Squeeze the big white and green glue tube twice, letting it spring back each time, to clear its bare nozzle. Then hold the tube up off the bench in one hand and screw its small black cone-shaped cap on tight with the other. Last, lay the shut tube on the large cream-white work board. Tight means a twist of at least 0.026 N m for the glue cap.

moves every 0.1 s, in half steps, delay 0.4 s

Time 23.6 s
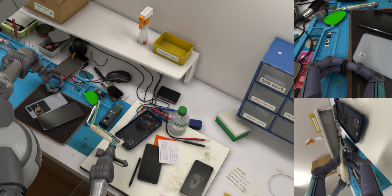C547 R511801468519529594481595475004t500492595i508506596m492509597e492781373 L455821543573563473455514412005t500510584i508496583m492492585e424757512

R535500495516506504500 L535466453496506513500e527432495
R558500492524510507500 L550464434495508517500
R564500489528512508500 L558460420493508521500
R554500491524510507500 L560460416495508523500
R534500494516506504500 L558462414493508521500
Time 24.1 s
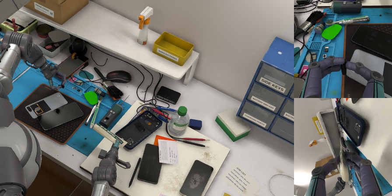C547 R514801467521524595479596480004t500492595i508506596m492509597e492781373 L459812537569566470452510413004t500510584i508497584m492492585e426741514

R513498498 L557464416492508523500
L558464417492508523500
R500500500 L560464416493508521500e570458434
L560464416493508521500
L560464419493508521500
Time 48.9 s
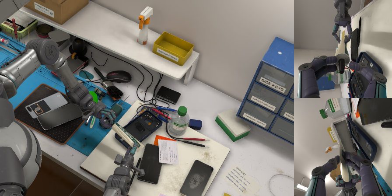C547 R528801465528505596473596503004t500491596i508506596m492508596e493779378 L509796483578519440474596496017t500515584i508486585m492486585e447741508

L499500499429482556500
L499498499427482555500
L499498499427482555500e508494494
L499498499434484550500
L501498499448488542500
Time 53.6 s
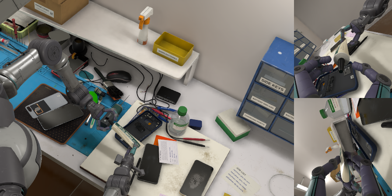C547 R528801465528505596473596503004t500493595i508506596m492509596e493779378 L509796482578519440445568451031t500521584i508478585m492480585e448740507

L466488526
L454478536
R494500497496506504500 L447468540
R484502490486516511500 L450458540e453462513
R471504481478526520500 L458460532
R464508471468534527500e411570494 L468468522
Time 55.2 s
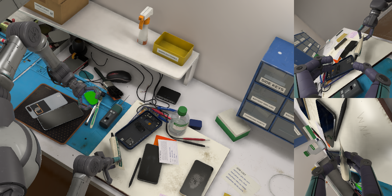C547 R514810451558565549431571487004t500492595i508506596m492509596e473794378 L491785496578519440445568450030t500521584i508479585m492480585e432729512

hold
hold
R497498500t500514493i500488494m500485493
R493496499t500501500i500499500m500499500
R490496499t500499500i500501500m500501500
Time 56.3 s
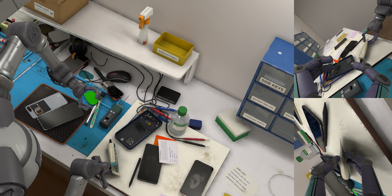C547 R512815451558566549431571487009t500490596i508508597m492511597e471795377 L491785496578519440445568451030t500521584i508479585m492480585e432729512

R469470492t500491500i500510500m500508500
R470444493
R476424496e500496517
R482430496
R487446496
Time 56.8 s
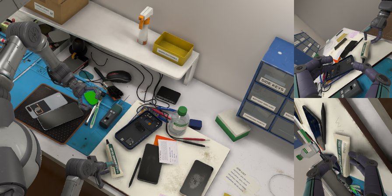C547 R508813450557566549431571487024t500482596i508517596m492518597e470796376 L491785496578519440445568451030t500521584i508479585m492480585e432729512

R496470499
hold
hold
R499500499
hold
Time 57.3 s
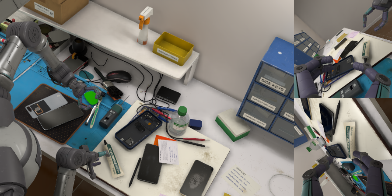C547 R502796448558566549431571487034t500477596i508522596m492522596e471795380 L491785496578519440445568451030t500521584i508479585m492480585e432729512

hold
hold
hold
hold
hold
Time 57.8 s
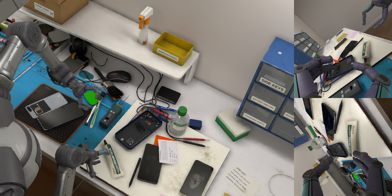C547 R502796448558566549431571487034t500477596i508522596m492522596e471795379 L491785496578519440445568451030t500521584i508479585m492480585e432729512

hold
hold
hold
hold
hold
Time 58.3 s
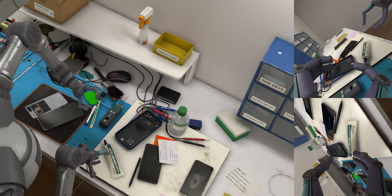C547 R502796448558566549431571487034t500477596i508522596m492522596e471795379 L491785496578519440445568451030t500521584i508479585m492480585e432729512

done
